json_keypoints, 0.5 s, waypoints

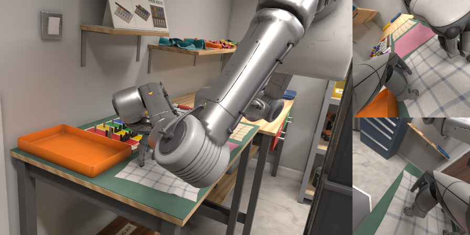R 291 125 18, 0 1 -100, 0 100 1, 31, tips 13 19 134, 16 86 136, 7 47 80, -11 44 72. L 441 130 17, 0 0 -100, 0 100 0, 32, tips 13 -19 134, 16 -86 136, 7 -47 80, -11 -43 71. Base. Camera 12 886 434, 40 -87 -29, -89 -45 11
{"right": {"points": [291.0, 123.1, 138.3, 290.9, 99.3, 18.0, 291.0, 150.2, 18.7], "thumb": [13.4, 19.0, 134.1], "index": [16.1, 85.6, 135.7], "middle": [6.7, 46.8, 80.5], "ring": [-10.8, 43.6, 71.6]}, "left": {"points": [441.4, 129.7, 137.0, 441.3, 155.4, 17.0, 441.4, 103.9, 17.1], "thumb": [13.4, -18.5, 133.5], "index": [15.9, -85.6, 135.8], "middle": [6.7, -46.9, 80.3], "ring": [-10.7, -43.4, 71.4]}, "base": [0.0, 0.0, 0.000]}

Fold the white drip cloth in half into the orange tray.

{"right": {"points": [291.2, 120.4, 133.8, 291.1, 96.0, 13.4, 291.2, 148.0, 14.1], "thumb": [13.4, 17.4, 134.0], "index": [16.1, 84.0, 135.6], "middle": [6.1, 47.0, 79.9], "ring": [-10.8, 43.6, 71.8]}, "left": {"points": [441.2, 129.2, 134.0, 441.1, 154.3, 14.1, 441.2, 104.3, 14.0], "thumb": [13.3, -20.4, 133.6], "index": [16.3, -81.2, 135.0], "middle": [6.7, -46.8, 80.3], "ring": [-10.7, -43.4, 70.8]}, "base": [0.0, -0.1, 0.000]}
